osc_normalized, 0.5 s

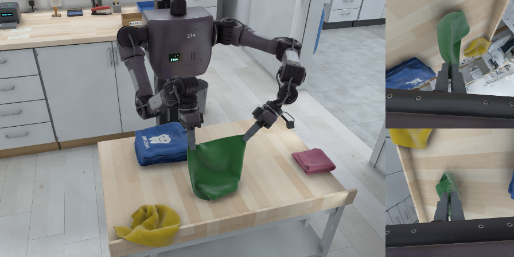R 617 -100 967, 37 -1 -93, -93 1 -37, 4. L 622 100 967, 13 -75 -65, 85 -25 46, 5. Base. Camera 1555 -391 1713, -79 25 -56, 29 96 2

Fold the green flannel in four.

[0.000, 0.003, 0.106, 0.000, 0.000, 0.000, 1.00, 0.001, -0.001, 0.106, 0.000, 0.000, 0.000, 0.88, 0.000, 0.000, 0.000]
